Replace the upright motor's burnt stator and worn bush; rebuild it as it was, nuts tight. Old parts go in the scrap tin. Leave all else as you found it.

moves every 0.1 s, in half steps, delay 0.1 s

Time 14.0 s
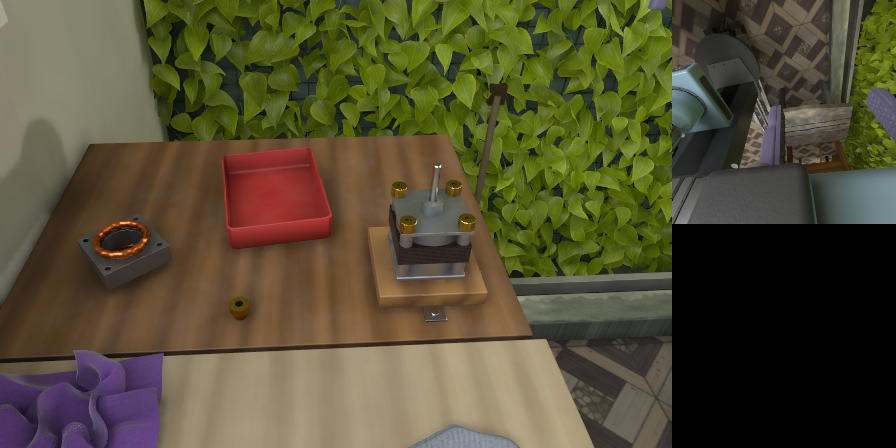C539 R596556422500600500493500600072e625498346

hold
B504500500
B513500500
B519500500
B515500500
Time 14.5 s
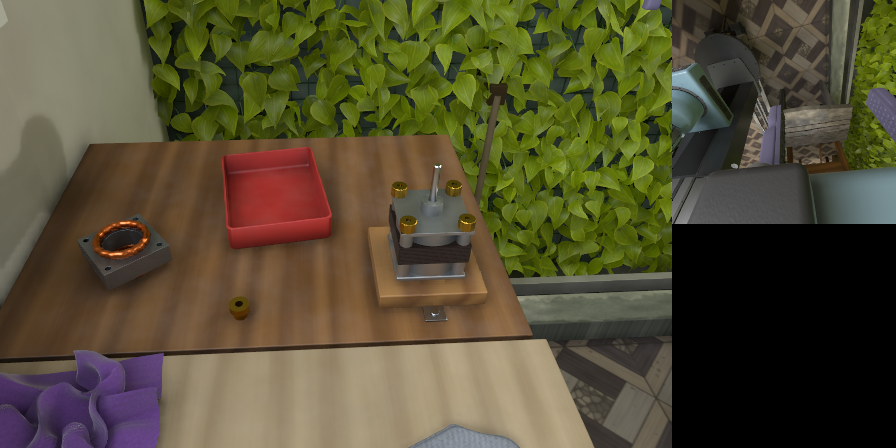C539 R593556422500600500493500600072e623498346

hold
hold
hold
hold
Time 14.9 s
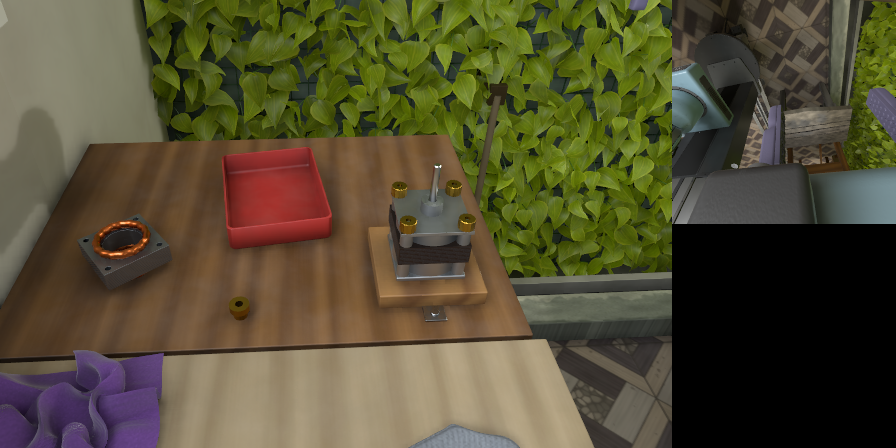C539 R590556422500600500493500600072e619498346

hold
R496484498500508500460
R492468493500522500460
R481468484500550500460
R469478476500578500465
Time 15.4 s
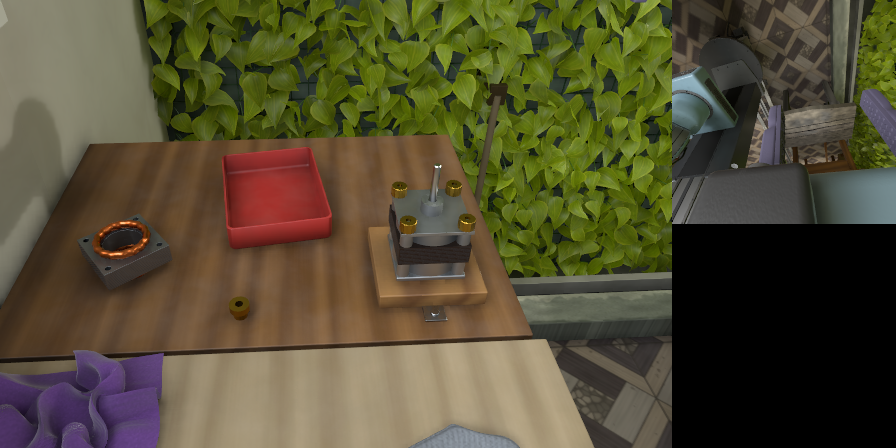C539 R590553421500600500501500600061e619498345

R464492472500588500500
R464502472500588500500
R465508474499590498500
R467510472499588498500
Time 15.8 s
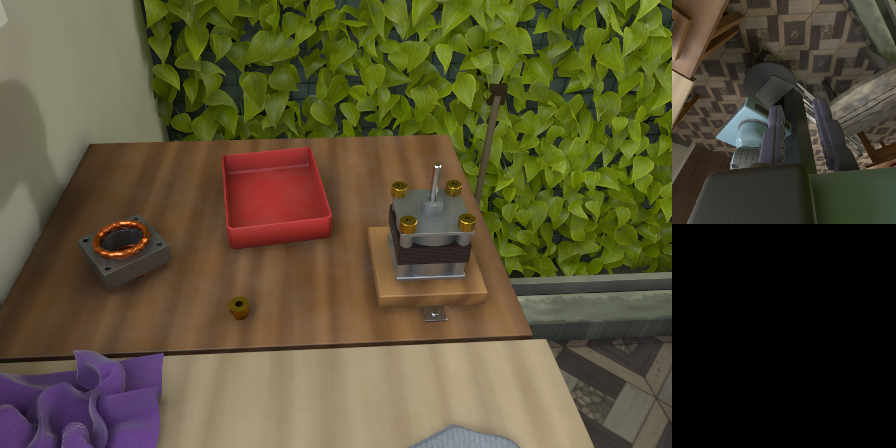C539 R583550415500600500559500581026e617497341

R468514474500586500500
R468516474500586500500
R465516474500586500500
R465518474500586500500
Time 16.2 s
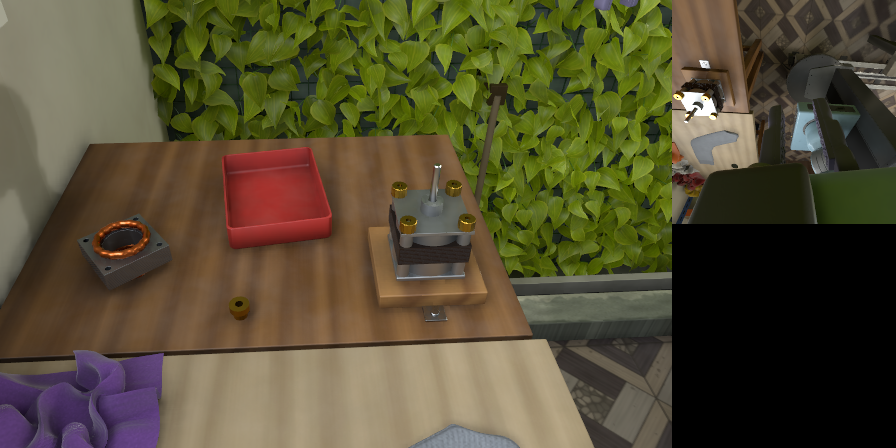C539 R576553410500600500596500528026e614497338

R468518474500586500500
R468518474500586500500
R468518474500586500500
R467520472500586500500
